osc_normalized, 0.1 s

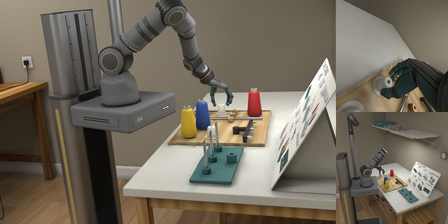R 262 388 813, 0 0 -100, 80 59 0, 40, tips 13 13 105, 18 65 105, 3 65 106. Base. Camera 1057 -1073 1246, -57 78 -26, 82 57 -9

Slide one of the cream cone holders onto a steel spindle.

[0.002, 0.000, -0.010, 0.000, 0.000, 0.000, 0.22, 0.000, 0.000, 0.000, 0.000, -0.008, 0.000, 0.000, -0.008, 0.000, 0.000, 0.000, 0.000]
